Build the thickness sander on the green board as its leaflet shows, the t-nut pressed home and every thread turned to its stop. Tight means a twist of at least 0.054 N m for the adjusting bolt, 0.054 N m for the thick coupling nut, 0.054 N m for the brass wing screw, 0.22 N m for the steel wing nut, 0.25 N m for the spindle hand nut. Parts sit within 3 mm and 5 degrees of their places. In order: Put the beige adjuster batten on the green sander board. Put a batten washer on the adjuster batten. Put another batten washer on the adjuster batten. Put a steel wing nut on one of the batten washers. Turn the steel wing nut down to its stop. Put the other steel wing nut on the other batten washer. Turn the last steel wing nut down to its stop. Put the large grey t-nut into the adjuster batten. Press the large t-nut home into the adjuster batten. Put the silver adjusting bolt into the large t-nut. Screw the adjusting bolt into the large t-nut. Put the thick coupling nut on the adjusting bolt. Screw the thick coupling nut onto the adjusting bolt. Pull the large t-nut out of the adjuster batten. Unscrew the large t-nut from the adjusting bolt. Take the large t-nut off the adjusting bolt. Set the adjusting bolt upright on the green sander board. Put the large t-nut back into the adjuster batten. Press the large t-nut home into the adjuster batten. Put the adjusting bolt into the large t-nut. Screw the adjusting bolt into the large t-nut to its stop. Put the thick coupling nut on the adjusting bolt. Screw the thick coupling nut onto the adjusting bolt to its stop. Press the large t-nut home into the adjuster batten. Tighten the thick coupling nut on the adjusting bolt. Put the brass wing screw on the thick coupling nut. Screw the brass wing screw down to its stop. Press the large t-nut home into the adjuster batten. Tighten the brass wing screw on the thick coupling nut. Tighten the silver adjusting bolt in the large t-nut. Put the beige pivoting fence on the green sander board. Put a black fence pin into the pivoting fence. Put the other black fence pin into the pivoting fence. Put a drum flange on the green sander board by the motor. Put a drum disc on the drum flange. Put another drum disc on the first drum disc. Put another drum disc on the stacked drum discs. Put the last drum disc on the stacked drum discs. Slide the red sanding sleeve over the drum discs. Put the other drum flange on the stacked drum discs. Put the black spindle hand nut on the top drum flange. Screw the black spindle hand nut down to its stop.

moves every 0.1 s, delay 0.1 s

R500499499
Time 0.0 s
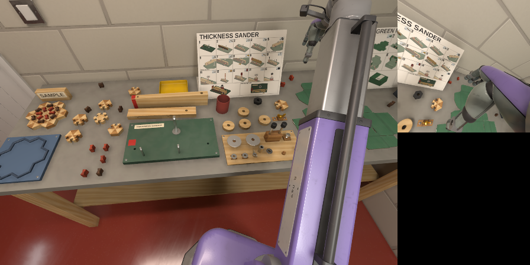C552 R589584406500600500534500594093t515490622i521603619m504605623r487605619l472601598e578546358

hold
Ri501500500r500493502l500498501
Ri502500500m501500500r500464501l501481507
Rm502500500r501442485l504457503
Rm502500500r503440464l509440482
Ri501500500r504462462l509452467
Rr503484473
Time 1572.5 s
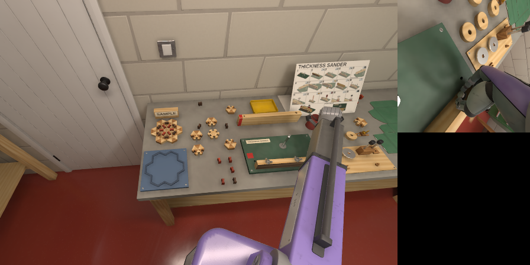C552 R631694362455578457586551502003t515532621i516565622m506536587r492530577l482532570e617636359

R494499499503500465500m500498496r500499496l502500496
R491498498503500454500t502512496i502489497m500498496r500499496l502500496
R491500498503499452500t502513496m500498496r500499496l501500496
R491501498504499451500m500499496r500499496l501499496
R492502499504499454500m500499496r500499496l500499496
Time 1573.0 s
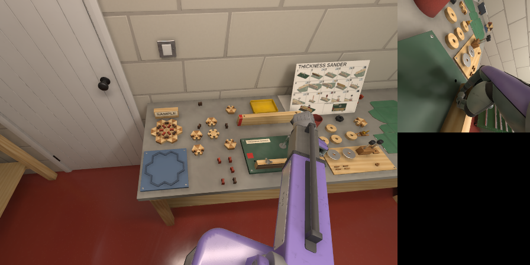C552 R630694362503592460600497502000t515535621i516562622m506533580r492529572l483531563e591643355

R495502500503499469500m500499496r500499496l500500496
R498501500501499486500t501511496i501488497m500499496r500500496
Rm500499496r500500497
hold
Rt501507498i501492498m500500497r500500497l501500499
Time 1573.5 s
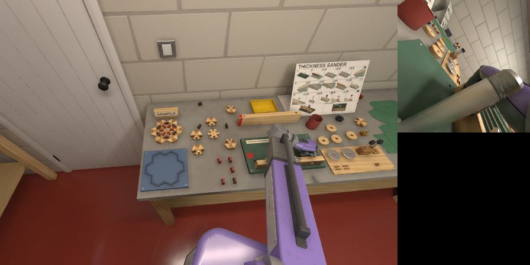C552 R629695362543583464589455503000t515536621i516563622m507532574r492528566l483531558e576657353

Rt501503499i500496499m500501498r500501498l501500501
Rm500501500r499501499l501500502
Rm500501502r499501500l500500503
Rm500501503r499501501l500500503
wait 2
Rt500502500i500497500
R502499500500500503500t500499500i500499500m500500499r500500499l500500499
R504498500499500516500i500501500
R506498499498500531500
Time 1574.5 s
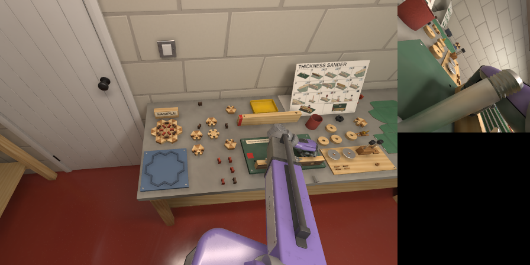C552 R630695362542583463590456503000t515534621i515564622m507533574r492529567l483531559e576656353

R507498499497500539500t500499500i500502500
R508498500497501541500t500499500i500502500
R508498500497501542500t500495500i500506500m500500501r500500501l500500501
R507499500498500540500t500489500i499509500m500500506r500500503l500500505
R505499500499500527500t500490500m500501505l500500504
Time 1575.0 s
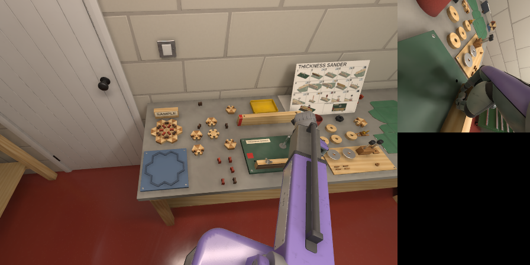C552 R630695362486590459599516502004t515531621i516567623m507533574r492529567l482531558e599639356

Rt500494501r500500503l500501508
Rt500499501i500501500m500501503r500501503l500501505
R500499498500500500500i500499500m500501503r500501503l500502504
Rm500501503r500501503l500501502
R500499499m500501503r499501503l500501502
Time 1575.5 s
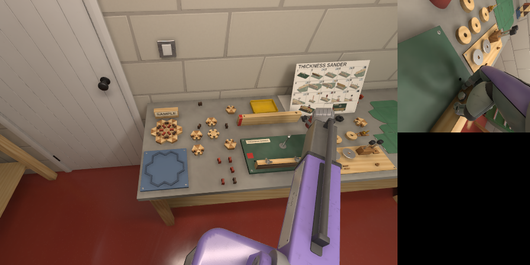C552 R631694362466584458592539502017t515522622i515574623m507535581r492530573l482532566e611636357

R500499499499500504500t500505499i500492499m499501505r499501504l501500504
R501500499499500512500t500508500i500490499
R502500499499500513500t500510500
Rt500504500i500497500l500500501
Rt500504500i499503501
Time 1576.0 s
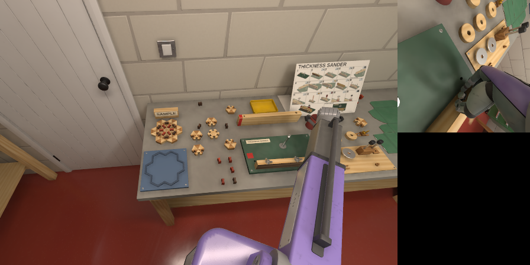C552 R631694362456579458587549502006t515530622i515565623m506536586r491531577l482532570e616636358

R500501499500500501500t500502499i500499500
Rt501509497i501491498m501499497r500500497l501500498
R500501499500500500500t501513495i502485497m501498496r500499496l502499496
Rt501512496m501498496r500499496
Rm500498496r500499496l502500496
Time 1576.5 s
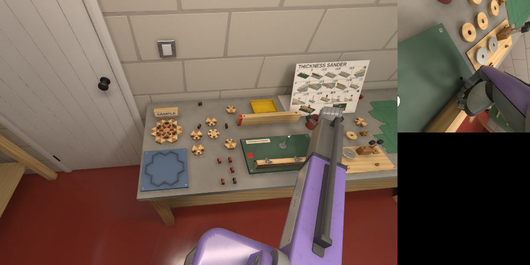C552 R631694362455578457586550502000t515535621i516563622m507535584r491530575l482531568e617636359

R498499499501500490500t502513496i502488497m500498496r500499496l502500496
R495498499502500473500t502512496m500499496r500499496l501500496
R492498498503500459500t502508498i501494499m500499496r500499496l501500496
R491500498504499453500t501504499i500499500m500499496r500499496l500500497
R491501498504499451500t501507498i501495499m500500497
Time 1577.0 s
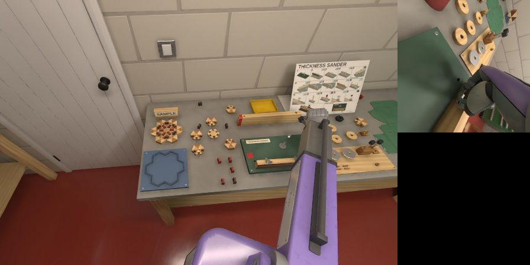C552 R631694362481589459598522502000t515534621i516562622m507532578r492529570l483531561e602638357

R491502499504499450500t500504499i500497500m500500498r500500497
R493502500504499460500t501508498i501494499m500501499r500501498l501500501
R496501500502499479500t501512496i501489498m500501498r500501498l501500500
Ri502488497m500500497r500500497
Rt501508497i501492498m500500497l500500499
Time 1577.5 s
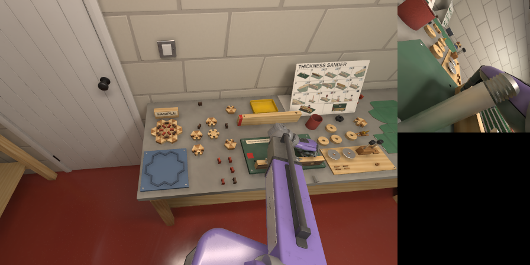C552 R629695362542583464589455503000t515535622i516563622m507533574r492529567l483531559e576656353

Rt501503499i500497499m500500499r500500497
Rt501502499m500500501r500501499l500500501
Rt500501500i500499500m500500501r500500501
R501499499500500503500t500501500i500499500l501500501
R503499499499500516500t500499500i500499500
